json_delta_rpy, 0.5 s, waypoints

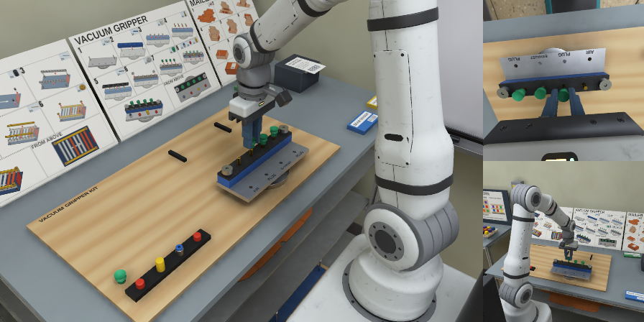R 469 -115 114, 0 0 -100, 0 100 0, 20. Base. Camera -35 549 680, 50 -62 -60, -78 -63 1

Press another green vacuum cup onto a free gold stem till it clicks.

{"arm": {"position": {"x": -0.3, "y": -0.3, "z": -5.4}, "rotation": {"roll": 0.0, "pitch": 0.1, "yaw": 0.0}, "grip": 0.00}}
